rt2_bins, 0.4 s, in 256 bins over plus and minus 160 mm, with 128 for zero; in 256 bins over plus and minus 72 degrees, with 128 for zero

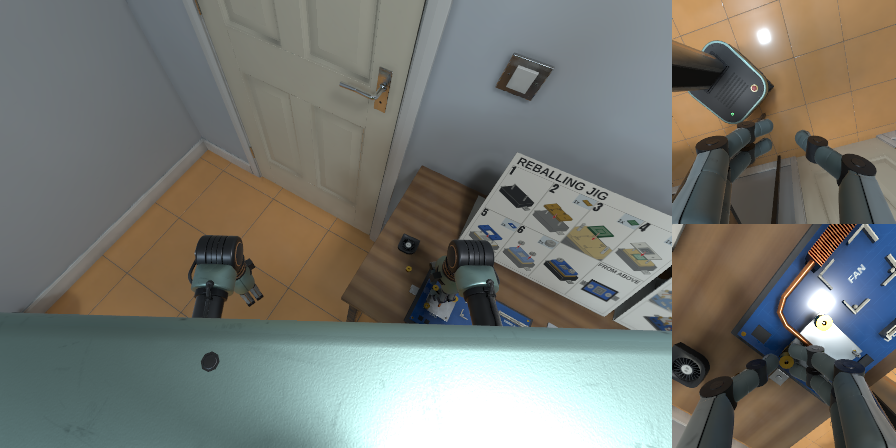R 335 -260 47, 1 0 -100, -97 -24 -1, 11, tips 0 -15 145, 12 13 146, -12 13 146. L 307 231 82, -3 3 -100, 77 64 -1, 24, tips 0 21 145, 12 -20 147, -12 -20 146. Base. Camera 114 2 872, 44 1 -90, 3 -100 0

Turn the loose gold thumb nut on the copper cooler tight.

0 128 129 130 128 128 159 222 128 128 128 128 128 128 128 128 127 128 128 128 128 128 128 207 128 128 128 128 128 128 128 128 128 128 128 128
